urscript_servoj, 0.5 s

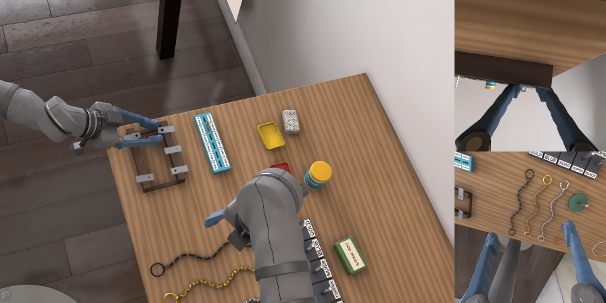R joints 93 54 -86 108 133 -118 94, 497 -272 236, 0 0 -100, 0 -100 0, 124. L joints 45 41 -76 102 18 -40 -113, 618 79 25, 72 -44 -53, 52 86 -1, 24. Camera 177 -327 1211, 41 19 -89, 69 -71 16
servoj([1.6279, 0.9511, -1.5042, 1.8901, 2.3271, -2.0516, 1.6338]) # right
rq_move(0) # right
servoj([0.7830, 0.7142, -1.3334, 1.7818, 0.3203, -0.7041, -1.9698]) # left
rq_move(206) # left

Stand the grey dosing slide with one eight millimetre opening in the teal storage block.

servoj([0.7836, 0.7123, -1.3336, 1.7789, 0.3202, -0.7035, -1.9704]) # left
rq_move(235) # left
